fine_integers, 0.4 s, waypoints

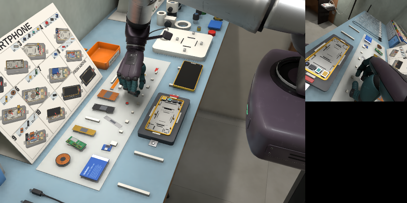R 485 -149 36, -12 -2 -99, 0 100 -2, 5, tips 18 33 106, 19 61 108, 6 44 74, -10 40 66, -21 39 60. Camera 189 556 674, 25 -71 -66, -94 -34 1
48503,-14908,3614,-11,-30166,276,455,1787,3289,10604,1851,6123,10782,610,4365,7381,-996,4026,6595,-2139,3913,5987

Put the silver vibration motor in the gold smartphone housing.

52741,-12927,2431,-1,-30221,-118,467,1786,3303,10567,1823,6069,10734,647,4372,7390,-958,4027,6593,-2119,3931,6001
